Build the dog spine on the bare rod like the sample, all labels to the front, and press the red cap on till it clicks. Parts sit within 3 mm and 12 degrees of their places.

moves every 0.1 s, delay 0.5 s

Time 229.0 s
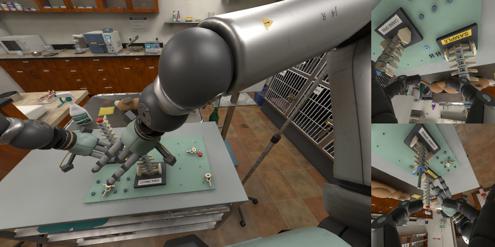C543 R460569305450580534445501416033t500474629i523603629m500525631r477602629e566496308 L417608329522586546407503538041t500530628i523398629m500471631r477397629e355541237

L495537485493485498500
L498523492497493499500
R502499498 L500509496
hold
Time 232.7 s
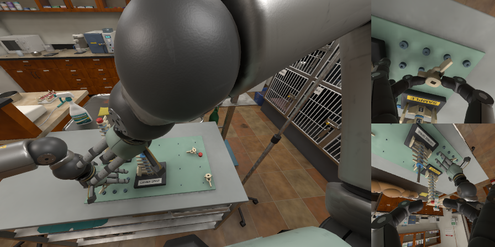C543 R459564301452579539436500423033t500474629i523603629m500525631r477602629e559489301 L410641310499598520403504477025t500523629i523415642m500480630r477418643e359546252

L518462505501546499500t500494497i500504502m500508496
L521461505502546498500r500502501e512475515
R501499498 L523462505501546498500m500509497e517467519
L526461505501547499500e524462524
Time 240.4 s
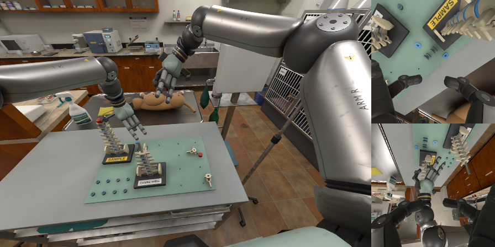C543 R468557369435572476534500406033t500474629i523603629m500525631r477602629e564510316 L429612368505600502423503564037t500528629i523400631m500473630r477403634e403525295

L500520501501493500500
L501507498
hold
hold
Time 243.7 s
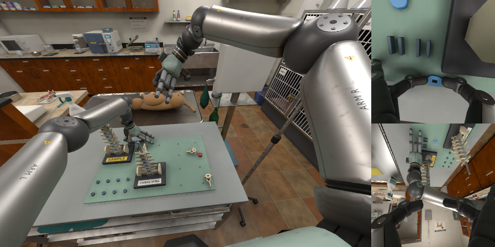C543 R468557368435572477534500406033t500474629i523603629m500525631r477602629e564510317 L422655378504600501401504490022t500524628i523404635m500484629r477403634e419559305

R501500497 L520449480500504500500e478459491
L526449474500505500500r500503502e480459488
L529452470501504500500i500497498r500502501e486459488
L528455468e491457486
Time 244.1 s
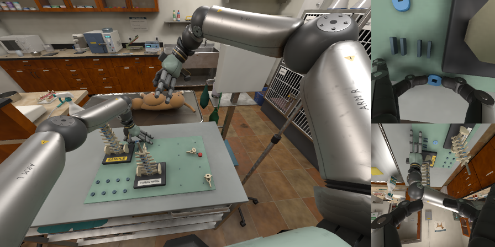C543 R468558368435572477534500406033t500474629i523603629m500525631r477602629e564510316 L423653377504600501401504490022t500523629i523409639m500484630r477411639e417557305

L527456466e495460486
L526456464499499500500e498462485
L524456463499498500500r500502501e498465484
L523455462499497500500e499464481
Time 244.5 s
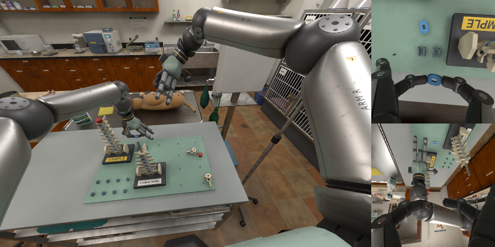C543 R468558368435572477534500406033t500474629i523603629m500525631r477602629e565510317 L431632370504600502400504494022t500523629i523412640m500483631r477415642e406540300

L521456460499497500500e502462478
L519456459499498500500e501464476
L516457458e498470475
R500499499 L512462459498499499500e498471473
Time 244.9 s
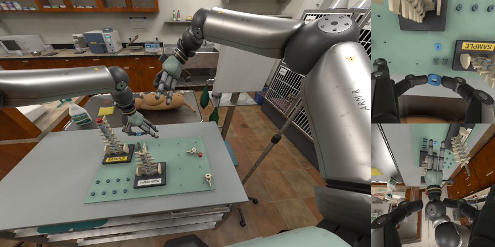C543 R468559368435572477534500406033t500474629i523603629m500525631r477602629e565510317 L442613356503600502400503495022t500523629i523410639m500483631r477416642e401521293

L509470462e498477476
L506487472e497490487
L504502483499500500500
L502505493
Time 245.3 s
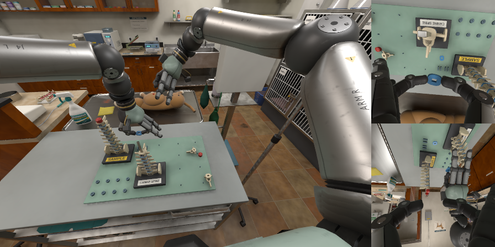C543 R468558368435572477534500406033t500474629i523603629m500525631r477602629e565510317 L451594339503600503400503492022t500523629i523409639m500483631r477417643e400505283

L501502498
hold
hold
hold
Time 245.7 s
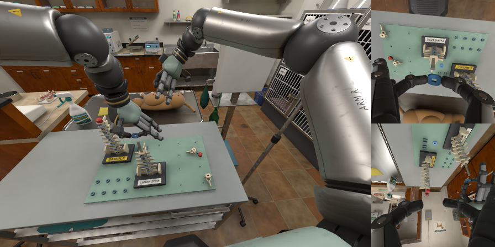C543 R468558368435572477534500406033t500474629i523603629m500525631r477602629e564511317 L455582324504600501401504491022t500523629i523409639m500483631r477417643e397495273

hold
L500499500
R501499498 L500500501
L500500500
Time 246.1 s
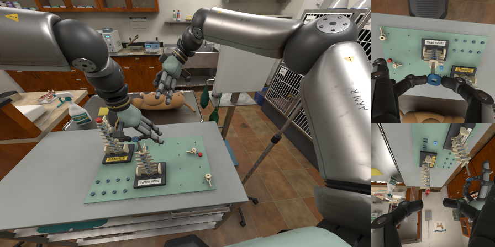C543 R468559368435572477534500406033t500474629i523603629m500525631r477602629e564511317 L455583322504600500401504491022t500523629i523409639m500483631r477417643e397496272

hold
R500499498
hold
L501499499499496500500
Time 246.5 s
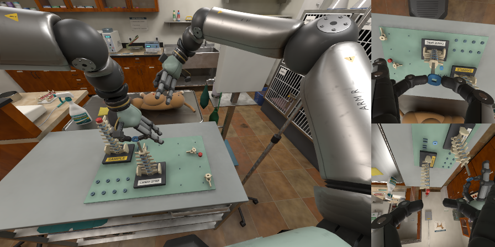C543 R468558368435572477534500406033t500474629i523603629m500525631r477602629e564510317 L455583322504600501401504491022t500523629i523409639m500483631r477417643e397496272

L502500499498490500500
L503501499497487500500
L503502499497486501500
L503504499498488501500
L502506498
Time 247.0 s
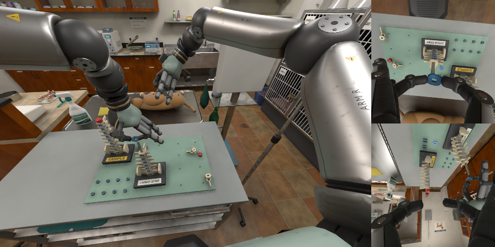C543 R468558368435572477534500406033t500474629i523603629m500525631r477602629e564510317 L455583323504600501401504491022t500523629i523409639m500483631r477417643e397496272

L500507498
L499508498
L500506499
hold
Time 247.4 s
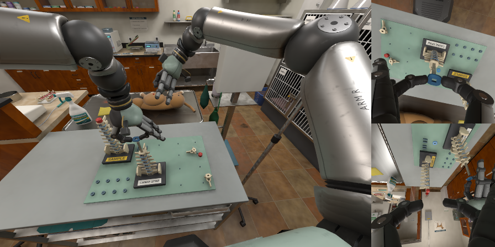C543 R468558368435572477534500406033t500474629i523603629m500525631r477602629e564510317 L456584323503600497404502473022t500523629i523409639m500483631r477417643e398497275

L500500499
hold
hold
L500514499
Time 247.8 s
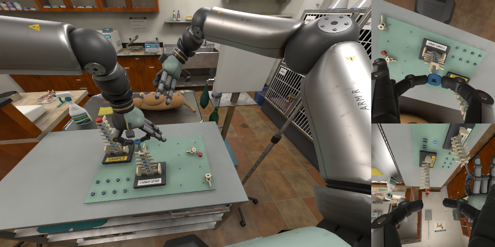C543 R468558368435572477534500406033t500474629i523603629m500525631r477602629e564510317 L456587322503600497405502468022t500523629i523409639m500483631r477417643e398499276

L500529499e499513512
L500533499e499515513
L500528499m500504499e499514511
L500517498t500499500m500501500e500510507
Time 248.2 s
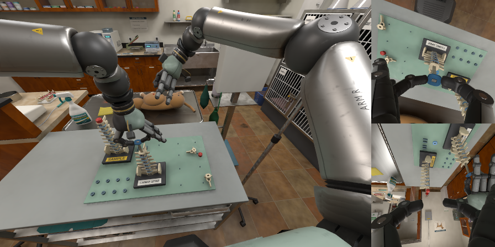C543 R468558368435572477534500406033t500474629i523603629m500525631r477602629e564510317 L456588323503600497405502468022t500523629i523409639m500483631r477417643e398499277

Lt500501500m500499500e501504503
L501499498
Lt500502500m500499500
Lt500503500i500496497m500495500r500493496
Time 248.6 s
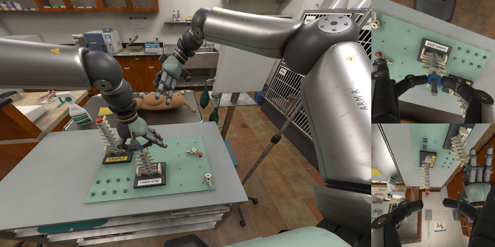C543 R468559368435572477534500406033t500474629i523603629m500525631r477602629e564511317 L456598323503600497405502468022t500523629i523409639m500483631r477417643e397504280

Lt500506500i500494496m500492500r500487492
Lt500506500i500495496m500491499r500487491
Lt500504500i500495496m500494500r500488491
L500499499i500493494r500491493
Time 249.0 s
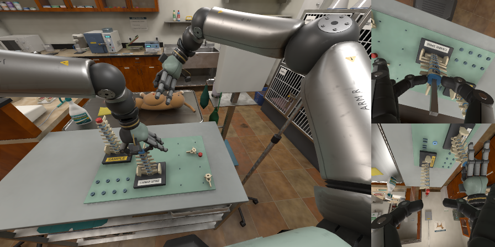C543 R468558368435572477534500406033t500474629i523603629m500525631r477602629e565510317 L456603322503600497405502468022t500523629i523409639m500483631r477417643e397506282

Li500493494r500493495
Lm500499500r500496497
hold
hold
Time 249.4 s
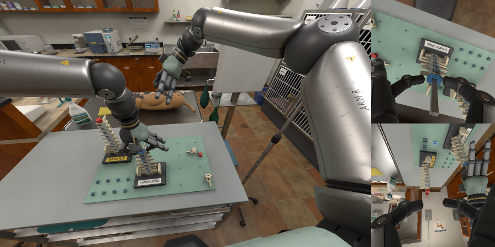C543 R468558368435572477534500406033t500474629i523603629m500525631r477602629e564510317 L456603322503600497405502468033t500527629i523406636m500476631r477407637e397506282

Lt500499500
hold
hold
R508513497501503497500 L504489488
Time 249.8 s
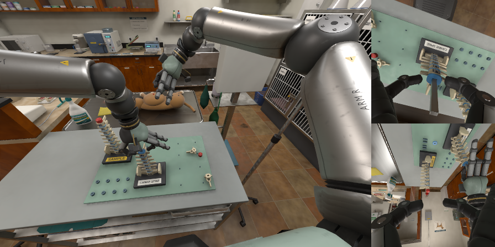C543 R468558368435572477534500406033t500474629i523603629m500525631r477602629e564510317 L456602323503600497405502468038t500529629i523398630m500473631r477398630e397506282

R517529494501507492500 L506479477501502500500
R524541491501510488500 L502473473505512501500
R528549491501512486500t500498500m500502499 L495472474509523502500e488480472
R529553491501512485500t500496500m500504499 L486475480513532502500e479485464
R529554491500512484500m500504500 L480480486516538500500e467497459
R529555492498513483500 L477482488517540498500e456511453
R527553493498512484500 L476482489516539495500e451525448
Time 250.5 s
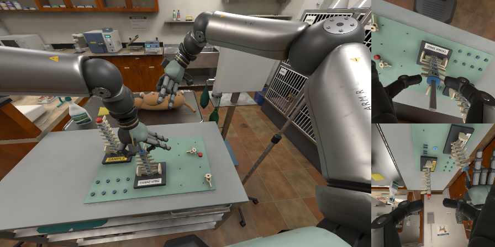C543 R471565367438576480529499404033t500474629i523603629m500525631r477602629e569511316 L458598318503600497405502469038t500528629i523398630m500473631r477398630e396504278

R528554492498511484500 L477482489515539493500e448540444
R529553492497512485500 L478482489514540491500e453551445
R530553493496512485500 L478482489512540489500e462556449
R530554493495511485500 L478482490510540487500e474552459
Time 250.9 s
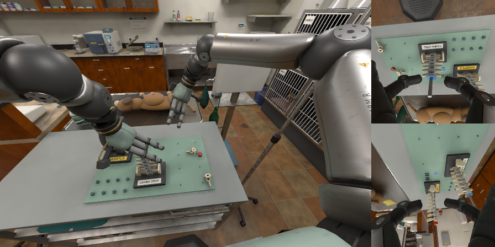C543 R484588364454588491511495401039t500471629i523603629m500527630r477602629e575514317 L452587310505599515401502515038t500528629i523398630m500473631r477398630e384498263

R528554494495510486500 L478481492508541485500e484539473
R525551495495509488500 L479482493506540484500e494519491
R517543497497506492500e489532510 L480482493504539484500
R509531498499503497500e495527507 L482483493502537485500
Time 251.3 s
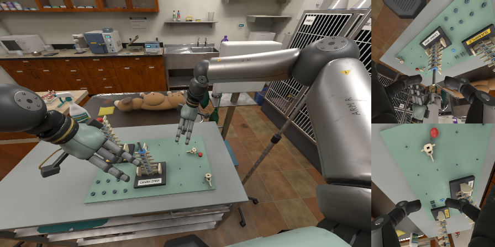C543 R497612362474596493490491401041t500470629i523603629m500529631r477602629e575519320 L443579306529591528427502569038t500528629i523398630m500473631r477398630e363514239

R505516499500501499500 L487486495500530488500
L492489496499522491500
R501499498 L497494496500511496500
hold
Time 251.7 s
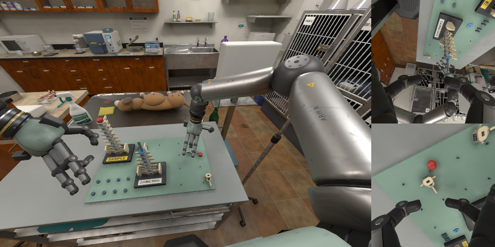C543 R510636359493599488473486405041t500470629i523603629m500529631r477602629e568529325 L433572302562578511480502598038t500528629i523398630m500473631r477398630e355532226

hold
hold
hold
hold
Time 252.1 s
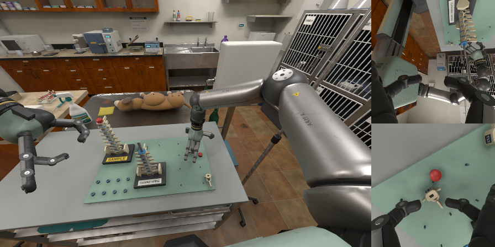C543 R512645358496599487470486406041t500470629i523603629m500529631r477602629e567536326 L426566299574565481525500597038t500528629i523398630m500473631r477398630e358524235

R502500500 L503500500
R502500500 L503500500
hold
hold
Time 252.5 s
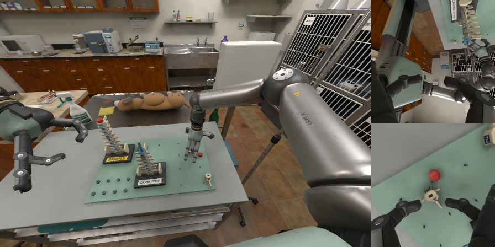C543 R512645358496599487470487406041t500470629i523603629m500529631r477602629e568536326 L426565299574564479528499596038t500528629i523398630m500473631r477398630e359523236

R501508499
R501517499
R501520499
R501517499t500504500m500498500
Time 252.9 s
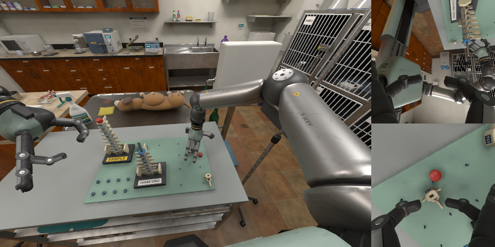C543 R512645358496599487470486406041t500470629i523603629m500529631r477602629e567536326 L426566300574564479528500596038t500528629i523398630m500473631r477398630e359523236

R501510499t500507500m500495500
Rt500510500m500491500
Rt500510500m500489500
Rt500499500m500498499r500499501
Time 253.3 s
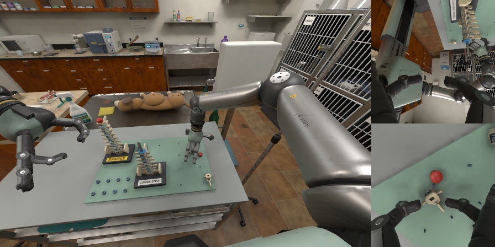C543 R512649358496599487470486406041t500470629i523603629m500529631r477602629e567539327 L426566300574564479528500596038t500528629i523398630m500473631r477398630e359523237

Rt500500499i500497503m500496497r500495504
Rt500502498i500493506m500494496r500494505
Rt500503498i500492506r500494505
Rt500505498i500493506m500494498r500494505
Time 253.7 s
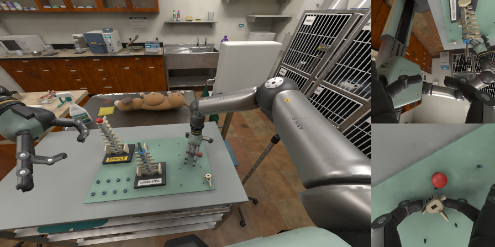C543 R512654358496599487470486406032t500475629i523603629m500525631r477602629e566542327 L426566300574564479528500596038t500528629i523398630m500473631r477398630e359523236

Rt500505498i500494505m500494498r500494505
Ri500493504r500493505
Rt500505498m500493498r500493504
Rr500496503
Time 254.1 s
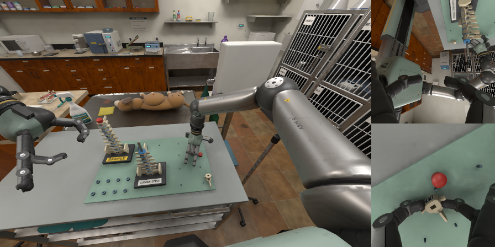C543 R512654358496599487470486406026t500476629i523601631m500521629r477599632e566542327 L426566300574564479528500596038t500528629i523398630m500473631r477398630e359523236

Rr500495503
R501498499t500505498r500494503
Rr500498501
R501499499r500498501
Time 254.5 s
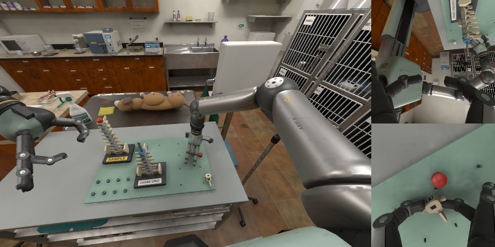C543 R512654358496599487470486406025t500478628i523592638m500520629r477593638e566542327 L426566300574564479528500596038t500528629i523398630m500473631r477398630e359523236

Rr500497502
hold
R501491499r500498501 L501499499
R500475498 L499498500
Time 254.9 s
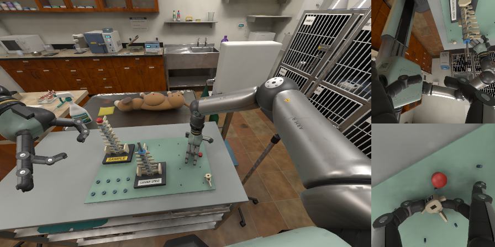C543 R512654358496599487470486406025t500478628i523584643m500520630r477586642e566542327 L426566300574564479528500596038t500528629i523398630m500473631r477398630e359523236

R493459496500505502500 L499498500
R483450492501514503500
R475447488502521503500r500499500e507478494
R470448485501527502500e502479494
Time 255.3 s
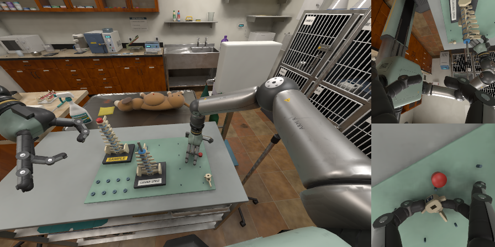C543 R512653358496599487470486406025t500478628i523584643m500520630r477582644e566542327 L426566300574564479528500596038t500528629i523398630m500473631r477398630e359523236

R467449482500531501500e497481495
R467451481500534500500t500506498r500497501e490482496
R466449480499537499500e484479495 L501499499
R467450478498538499500e477470491
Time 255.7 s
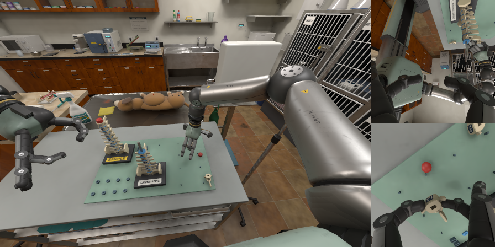C543 R506635356491599489457487411025t500478628i523584643m500520630r477582644e570534325 L425565300574564479528500596038t500528629i523398630m500473631r477398630e359522237

R466451476498538499500e473464487
R465453475498537499500e470465484
R464457473498535500500e468469483
R462460471499533500500e466470480
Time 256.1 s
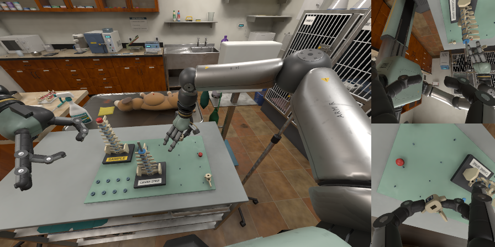C543 R491612349486599496421487440025t500478628i523584643m500520630r477579644e569525323 L425565300574564479528500596038t500528629i523398630m500473631r477398630e359522237

R461465470499531501500e464476481
R462474470500527501500e464481481
R469486474500521501500e469486483
R482502483500513500500
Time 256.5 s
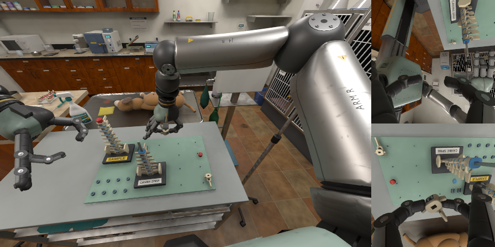C543 R476591339487599501401487492025t500478629i523584643m500521630r477578645e559510317 L425565300574564479528500596038t500528629i523398630m500473631r477398630e360522237

R493508492500506500500
hold
hold
R502499499500500501500
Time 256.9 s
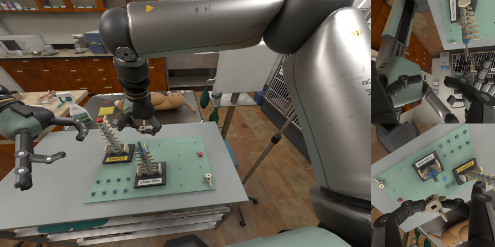C543 R458578327487599506407486534025t500478629i523584643m500521630r477578645e544499309 L426565300574564479528500596038t500528629i523398630m500473631r477398630e360522237

hold
hold
hold
hold
